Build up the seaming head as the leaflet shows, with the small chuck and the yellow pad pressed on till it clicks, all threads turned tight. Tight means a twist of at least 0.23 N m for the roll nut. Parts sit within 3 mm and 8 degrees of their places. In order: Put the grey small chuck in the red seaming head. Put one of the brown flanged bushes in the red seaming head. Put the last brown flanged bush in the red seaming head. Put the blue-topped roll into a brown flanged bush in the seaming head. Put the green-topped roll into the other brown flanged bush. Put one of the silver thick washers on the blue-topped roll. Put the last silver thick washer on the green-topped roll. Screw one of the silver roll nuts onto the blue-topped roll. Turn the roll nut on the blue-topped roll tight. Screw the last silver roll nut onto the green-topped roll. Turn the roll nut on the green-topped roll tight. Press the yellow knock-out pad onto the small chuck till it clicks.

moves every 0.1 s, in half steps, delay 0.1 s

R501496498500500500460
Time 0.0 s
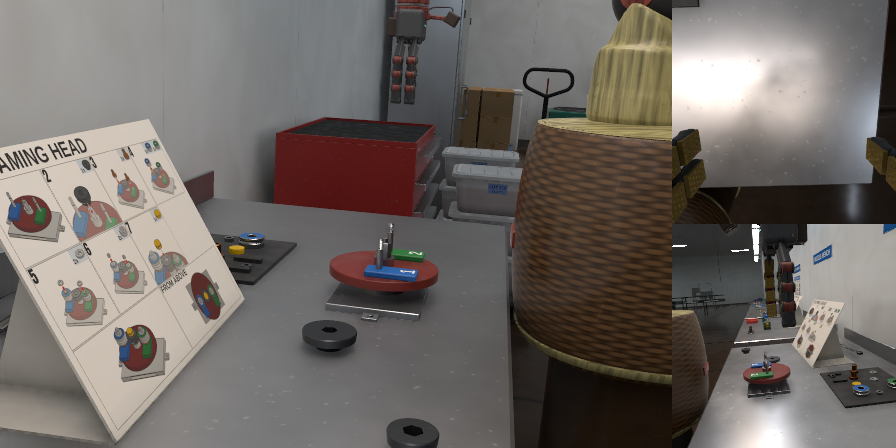C514 R535525618500600500521500598132e582382560

R502498491500500500460
R500500479500498500460
R500506458500496500500
R498510436500494500500
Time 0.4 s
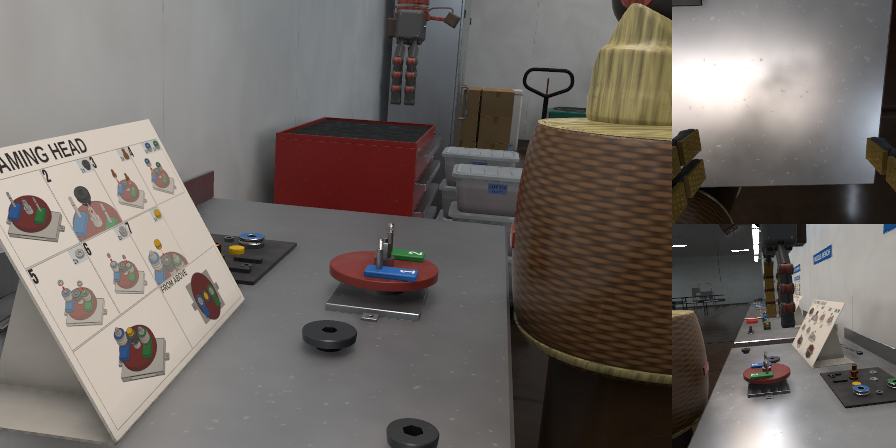C514 R535526615501600499519500598129e581382558

R496516414501494502460
R494522395501494502460
R494526387500494500460
R494526385498494501466
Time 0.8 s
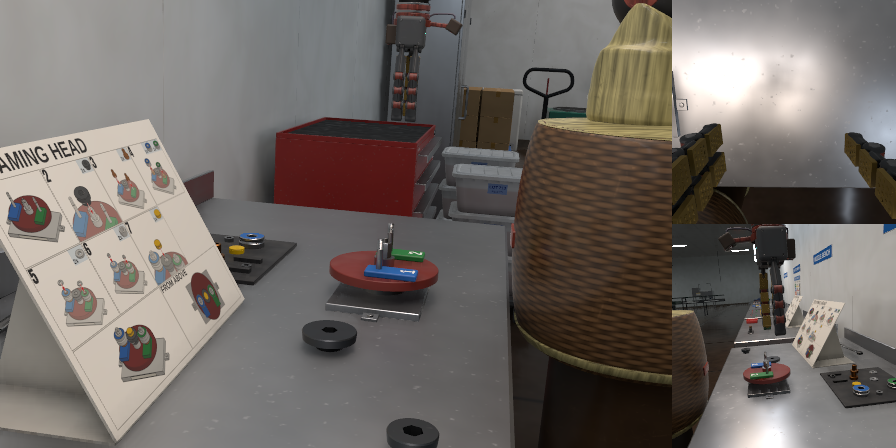C514 R533531596500600501515499599095e581380550

R492526386498494501500
R494526387498494501500
R495528385498492501500
R494528385
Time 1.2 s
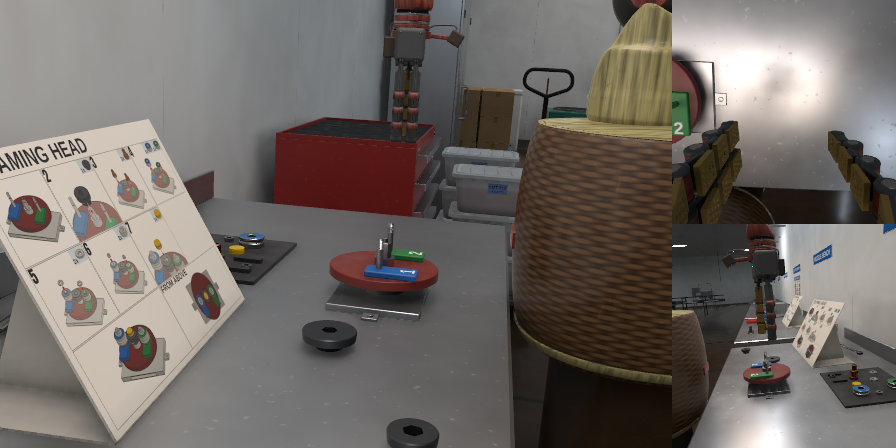C514 R531537573501600501511499599070e579380541

R494528385498494501500
R494528385498494501500
R494528385496492501500
R494528387497492503500
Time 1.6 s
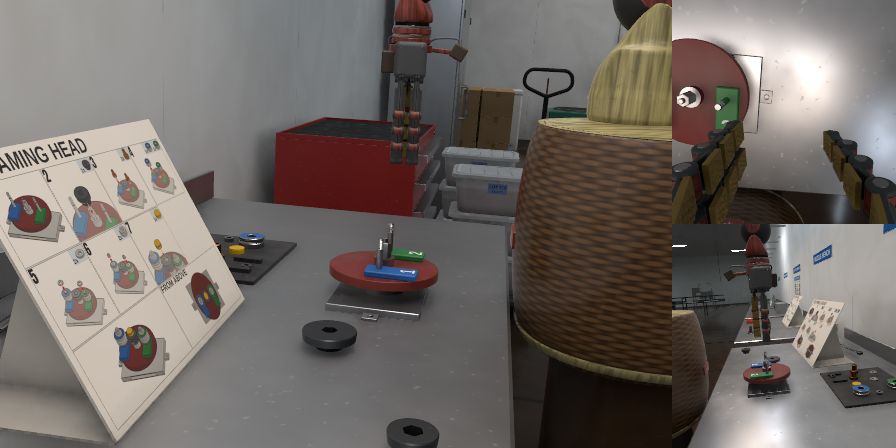C514 R529543550501600501507499600070e574381533

R494528387497494503500
R494528387496494501500
R492528388496494501500
R492528388496494501500
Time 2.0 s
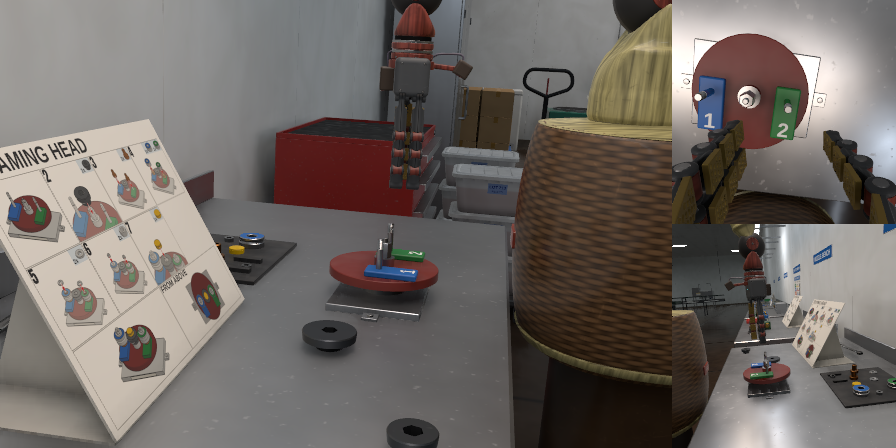C514 R527549528500600501502499600070e568384523

R494528387496494501500
R494528387498492501500
R494528387498492501500
R494528387496494501500
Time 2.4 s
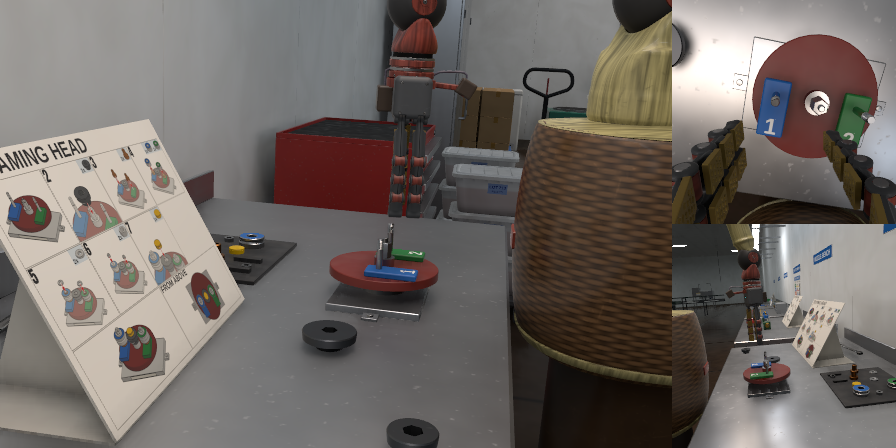C514 R525555505500600502497498600070e562388510

R492528388496494501500
R492528388496494499500
R492528388496494499500
R494528387496494501500
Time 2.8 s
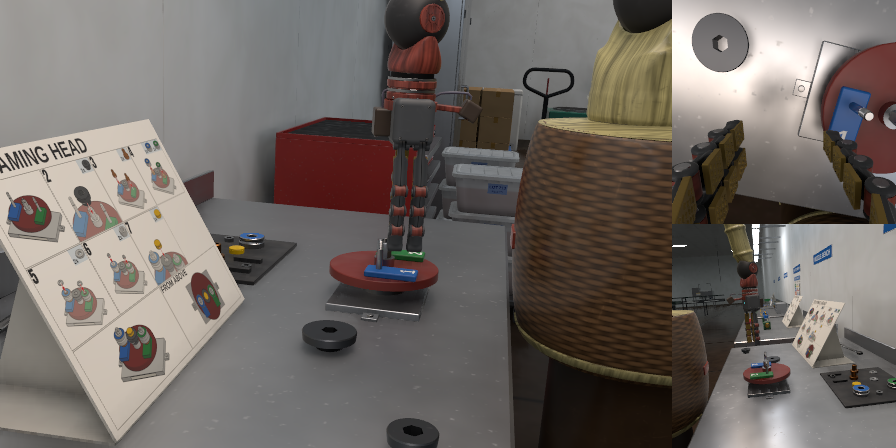C514 R523562482500600502494498600070e557394495

R494526387496494501500
R494526385496494501500
R492528386496494499500
R492528388498492499500
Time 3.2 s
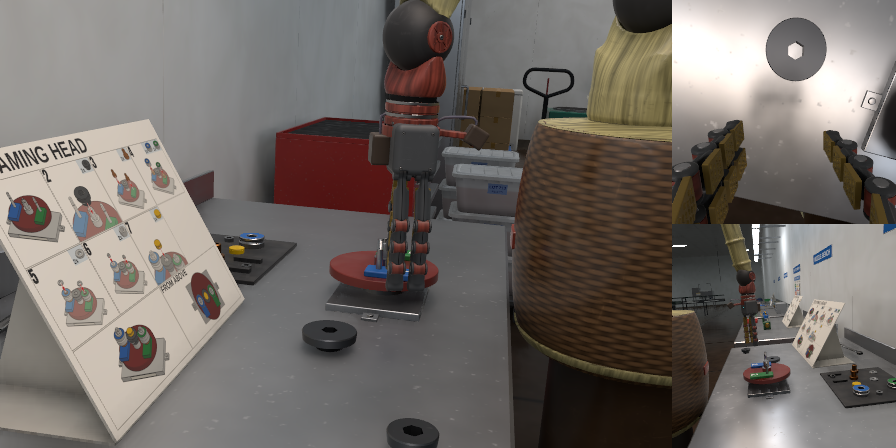C514 R521568460500600501489499599070e555401480

R492528388498492501500
R492526388496494501500
R494528387496494501500
R492526388496494501500
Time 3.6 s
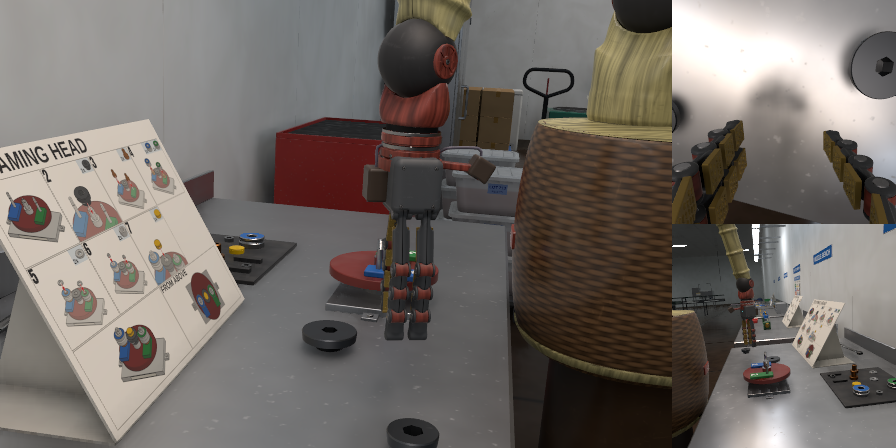C514 R519574437500600501485499599070e554410466

R494526393498494501500
R493522404498494499500
R495518420498494499500
R495514435496494501500
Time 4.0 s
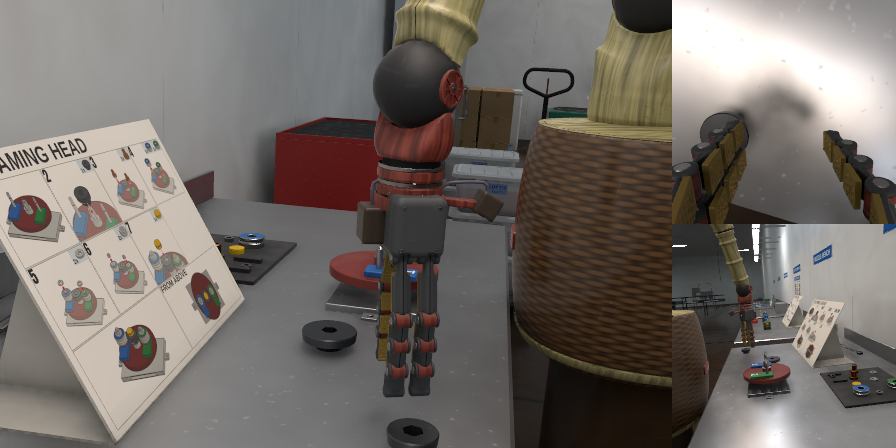C514 R517579417501600501481499598070e554419455

R499510454496494501500
R500504471
R500500485498498501500
hold
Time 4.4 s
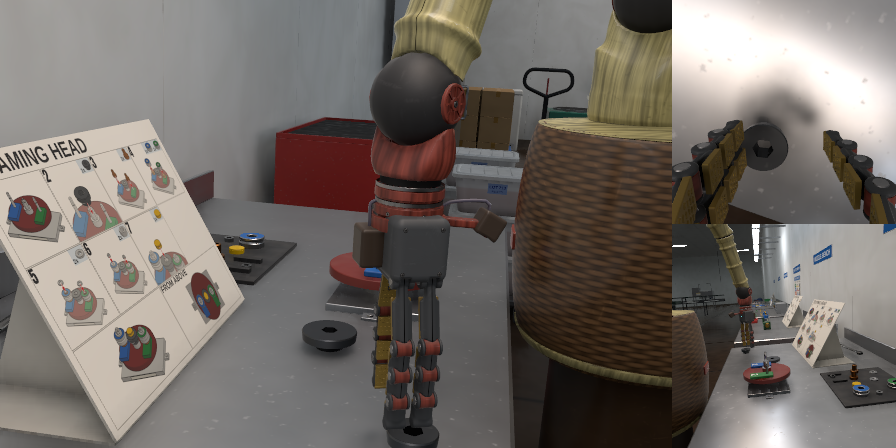C514 R517581410500600500478500597070e554422451

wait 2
R502496501
hold
R502494501
R505492503
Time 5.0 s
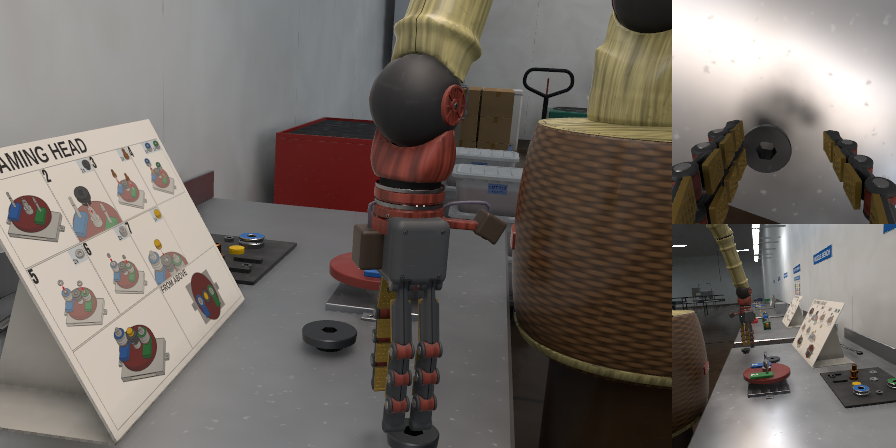C514 R516581410500600500478500597070e554422451

hold
hold
hold
R509498495
R518500489
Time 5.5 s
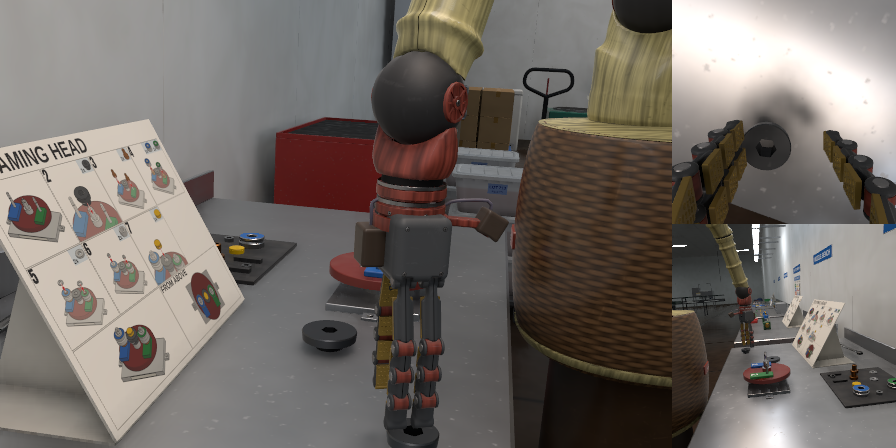C514 R517581410500600500478500597070e555422451

R525506484
R527514484
R519524488
R509528495500500500468
